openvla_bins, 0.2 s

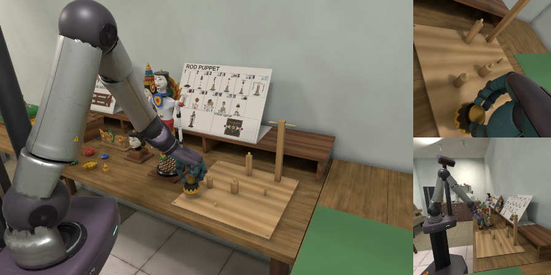R -52 135 943, 4 91 42, 99 -10 14, 25, tips 15 26 124, 24 66 125, 6 65 125, -10 41 58, -21 41 52. Base. Camera 592, -4 -91 -42

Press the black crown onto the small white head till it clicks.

125 93 117 129 129 127 26 128 129 128 128 127 128 128 128 128 127 129 127 128 128 128 128 128 128
